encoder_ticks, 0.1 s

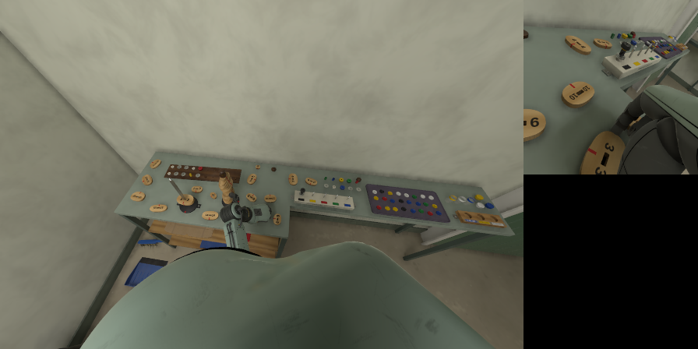R joints 24 -7 107 -38 -91 91, 380 -274 19, 14 -8 -99, -43 -90 1, 58, tips 19 1 148, 19 103 150, 8 52 79, -13 50 70. Torso joints 695. Base. Head -40 54. Camera 87 -47 886, 46 -38 -81, -64 -77 0
2325,1972,3260,1620,1012,3080,58,19,1,148,19,103,150,8,52,79,-13,50,70,695,0,0,2048,1598,2658

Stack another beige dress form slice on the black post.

2326,1970,3273,1623,1004,3074,43,19,11,149,20,96,150,8,53,78,-13,50,69,695,0,0,2048,1598,2658
